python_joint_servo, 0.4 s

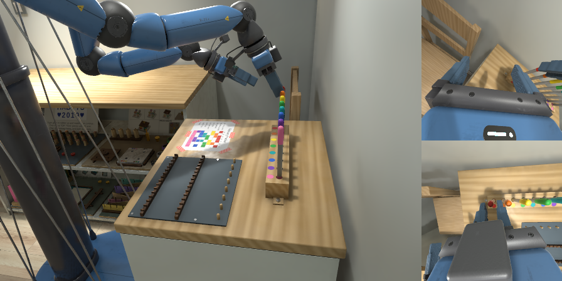R joints -38 46 46 -13 -70 32, 653 171 969, 43 6 -90, 13 -99 -1, 24. L joints 11 -10 109 -2 -42 -157, 551 310 950, 82 18 -54, 38 -88 29, 94. Torso joints 757. Base. Camera 676 -674 1273, -24 85 -48, 97 22 -9
right.servo_j([-0.663, 0.800, 0.811, -0.231, -1.223, 0.567])
right.gripper.move(0.024)
left.servo_j([0.186, -0.176, 1.907, -0.036, -0.734, -2.747])
left.gripper.move(0.094)
torso.move(0.757)
base.move(0.000, 0.000, 0.000)

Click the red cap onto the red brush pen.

right.servo_j([-0.671, 0.557, 1.277, -0.252, -1.423, 0.555])
right.gripper.move(0.064)
left.servo_j([0.184, -0.176, 1.907, -0.038, -0.734, -2.745])
